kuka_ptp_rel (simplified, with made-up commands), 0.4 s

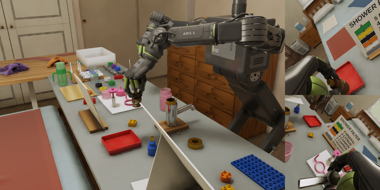R joints 92 76 -73 133 -99 72 -144, 395 -234 222, 1 0 -100, 92 40 1, 30, tips 15 23 124, 24 68 125, 7 68 125, -10 43 56, -22 42 50. L joints 107 28 -107 82 75 -62 60, 623 126 193, -1 0 -100, -100 0 1, 15, tips 16 -31 124, 25 -62 125, 7 -61 125, -10 -43 56, -22 -42 51. Torso joints 378. Base. Camera 975 949 546, -39 -84 -37, -90 43 -4

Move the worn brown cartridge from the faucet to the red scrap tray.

R: PTP_REL {A1 -0.03, A2 0.06, A3 -0.01, A4 0.13, A5 -0.06, A6 -0.03, A7 0.08}
R: GRIP(14.9)
L: PTP_REL {A1 -10.17, A2 -8.74, A3 -0.31, A4 -21.72, A5 1.24, A6 8.88, A7 -10.22}
L: GRIP(0.0)
